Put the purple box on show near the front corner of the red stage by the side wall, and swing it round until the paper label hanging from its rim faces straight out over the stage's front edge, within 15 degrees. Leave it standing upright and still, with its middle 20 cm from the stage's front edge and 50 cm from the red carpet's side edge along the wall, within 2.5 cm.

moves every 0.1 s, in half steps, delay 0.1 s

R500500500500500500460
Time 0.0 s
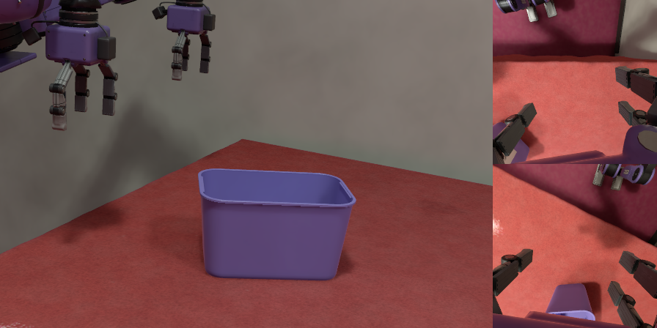C517 R433574543500600500520500598128e365527496 L470571661500600500520500598128e421524728

R504500500500502500460
R509500501500506500460
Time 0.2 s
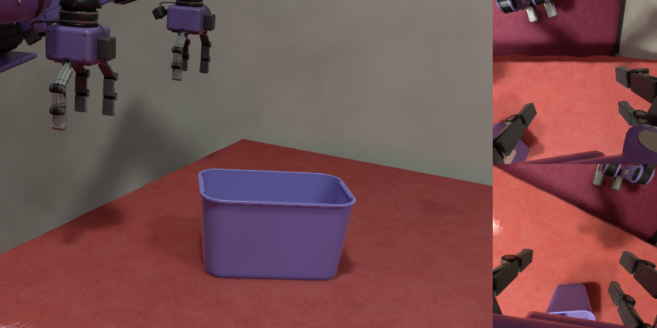C517 R434574543500600500521500598128e365527496 L470571661500600500520500598128e421524728

R519502498502512499500
R531504496502520499500
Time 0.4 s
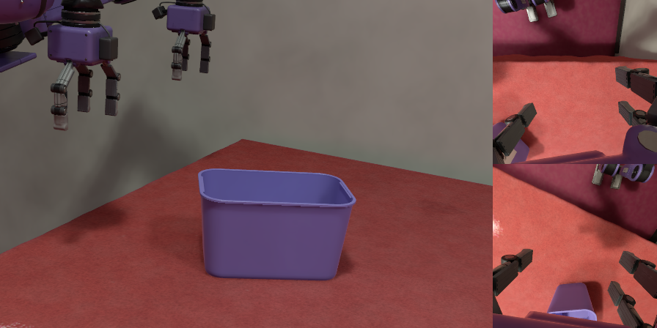C517 R434574543500600500522500597128e365527497 L470571661500600500520500598128e421524728

R542506495502528499460
R550506494502532499460
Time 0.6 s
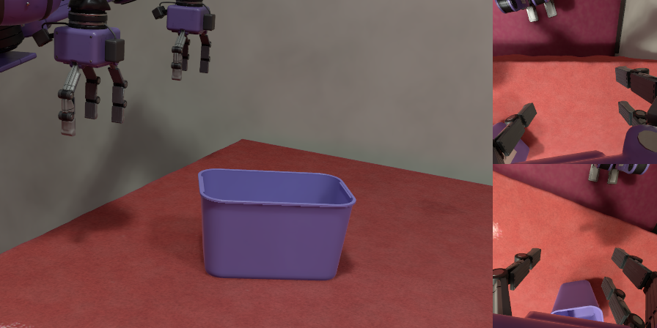C517 R439575542500600501532499595101e368527497 L470571661500600500520500598128e421524728

R551506493504534498470
R552506495503534497500
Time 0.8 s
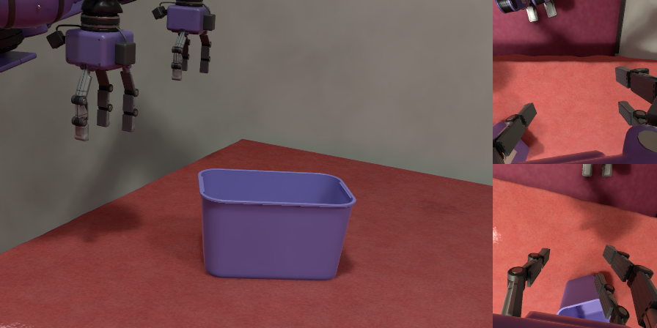C517 R443575542500600502541498591086e371527499 L470571661500600500520500598128e421524728

R552506495501534497500
R552504495501534497500e531496517
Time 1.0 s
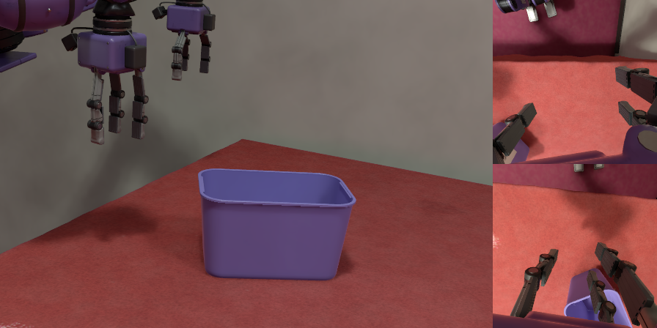C517 R449576541501600503553497585060e375528500 L470571661500600500520500598128e421524728

R552506495501534497500
R551504493503532497500
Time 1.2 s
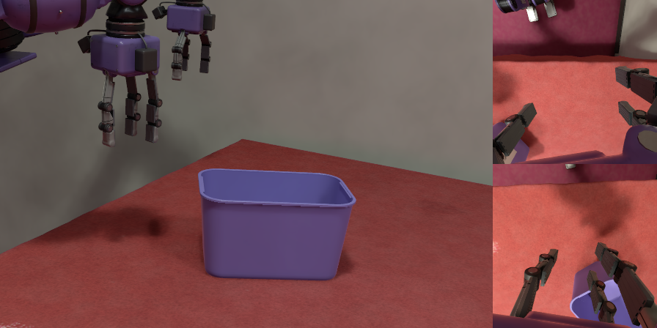C517 R454577541502600503563496577060e378528502 L470571661500600500520500598128e421524728

R551506493503532497500
R552506495500534496500
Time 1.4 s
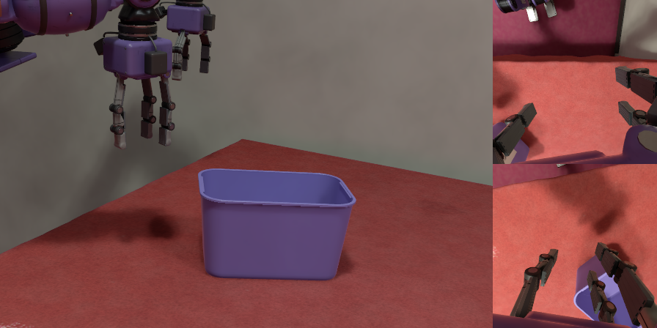C517 R462577540503600504575495566060e382528504 L470571661500600500520500598128e421524728

R552508495500534496500
R552510495500534496500
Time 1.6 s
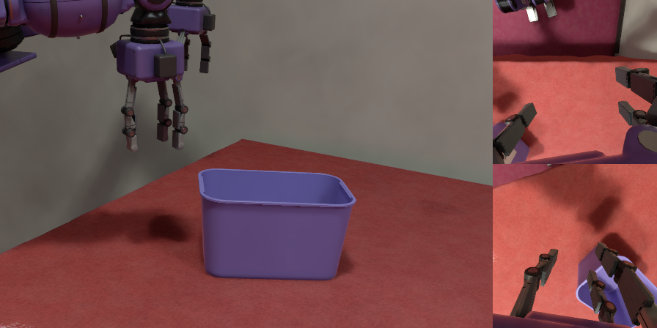C517 R467578540505600504583494556060e386529506 L470571661500600500520500598128e421524728

R550510494500534496500
R550510494500534496500
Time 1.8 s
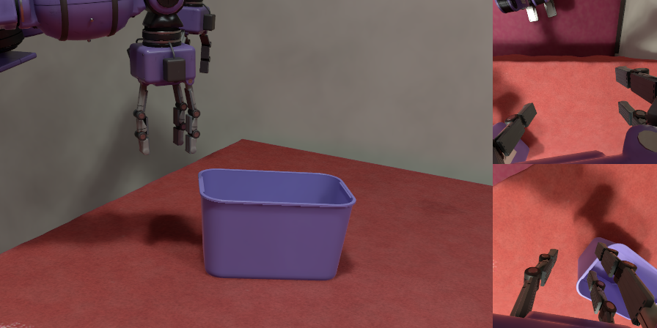C517 R472579539506600504588493548060e389529509 L470571661500600500520500598128e421524728

R550512494500532496500
R548514495500532496500e530502524
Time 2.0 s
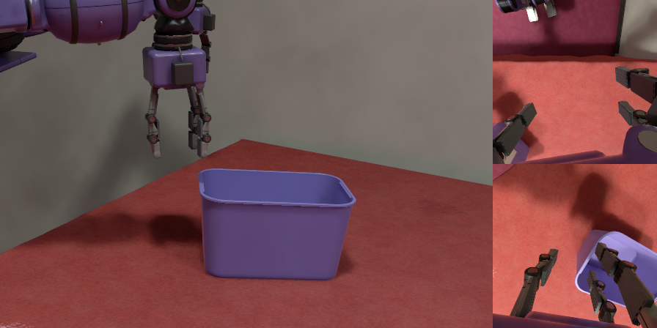C517 R479580538508600503594491533060e393530511 L470571661500600500520500598128e421524728

R542516495501528497500e523498523
R533516497501524497500e519502518
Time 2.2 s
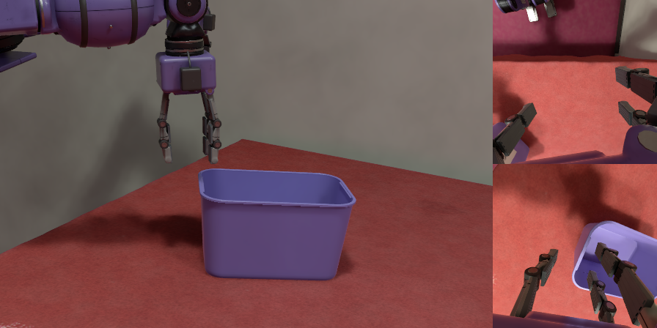C517 R482582538509600502597491524060e396530514 L470571661500600500520500598128e421524728

R521516498499518498500e513510510
R511512500498510496500e505504502
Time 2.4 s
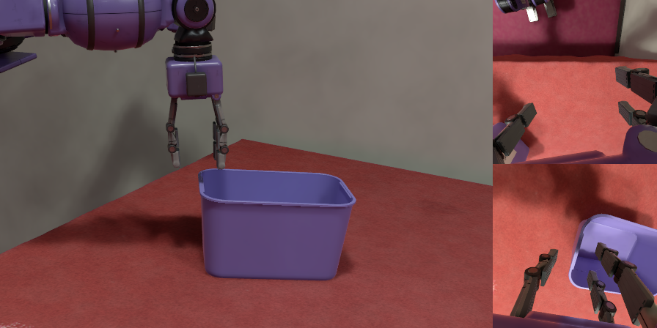C517 R487584537510599502599490513060e399531516 L470571661500600500520500598128e421524728

R503506501499504498500e499504498
R500502500e500500500
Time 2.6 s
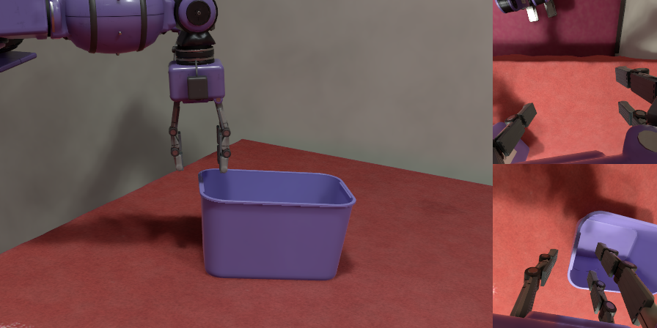C517 R488585537511599501599489510060e399531517 L470571661500600500520500598128e421524728

Re497502499
hold
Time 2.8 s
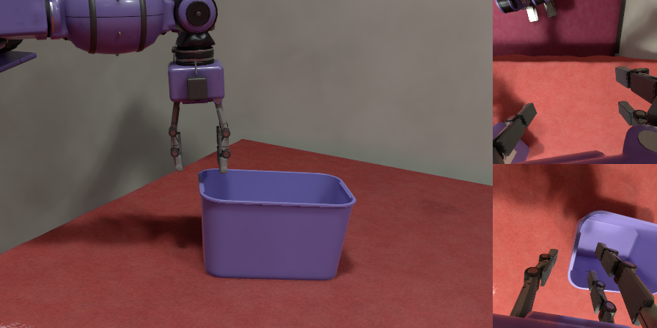C517 R488585537511599501599489510060e399531517 L470571661500600500520500598128e421524728

R500500500500500500480
R500508500
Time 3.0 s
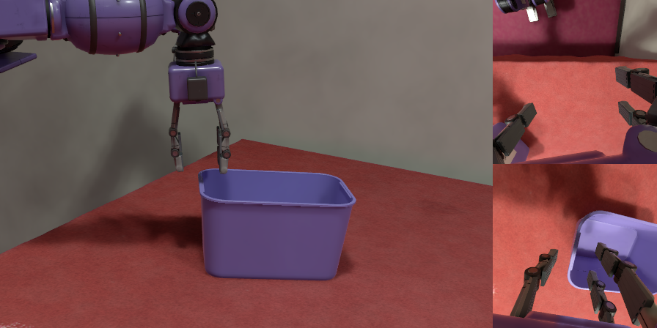C517 R488585537511599501599489510060e399532516 L470571661500600500520500598128e421524728

R501522502
R504544500
